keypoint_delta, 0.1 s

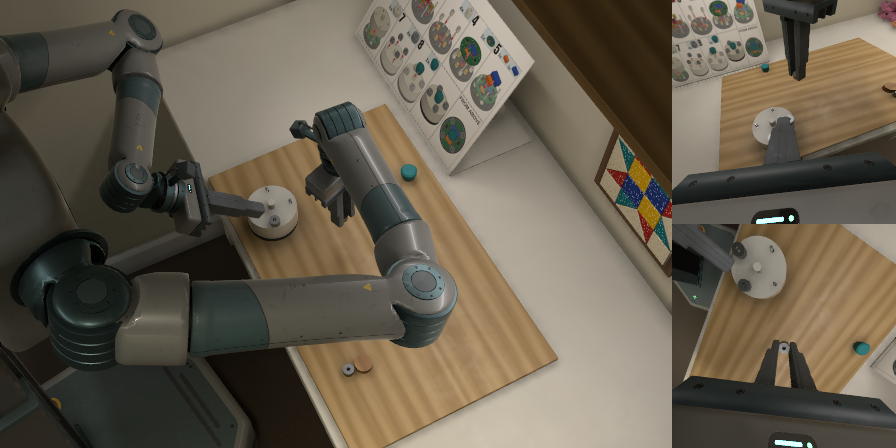R -24 1441 888, 0 100 0, 69 0 73, 19. L -182 1435 896, 76 62 19, 24 0 -97, 0. Base. Camera 1534, -2 86 52, 100 2 0

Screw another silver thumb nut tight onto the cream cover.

R439500535507500498489500499 L500500500 B500500500
